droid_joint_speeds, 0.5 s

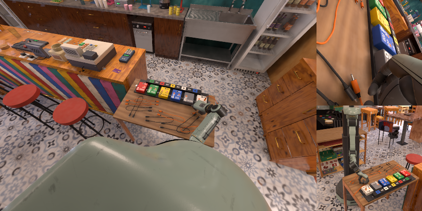R joints 6 19 86 35 -83 -88, 667 54 20, 33 -7 -94, 21 98 0, 4, tips 22 40 128, 24 74 131, 8 52 89, -13 48 80. Torso joints 669. Base. Head 38 57. Camera 86 43 817, 44 34 -83, 61 -79 0

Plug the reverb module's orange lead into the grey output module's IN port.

[0.00, -0.02, -0.07, 0.00, 0.09, -0.01, 0.97, 0.000, 0.000, 0.000, 0.000, 0.000, 0.000, 0.000, 0.000, 0.000, 0.000, 0.000, 0.000, 0.000, 0.000, 0.000, 0.000, 0.00, 0.00]
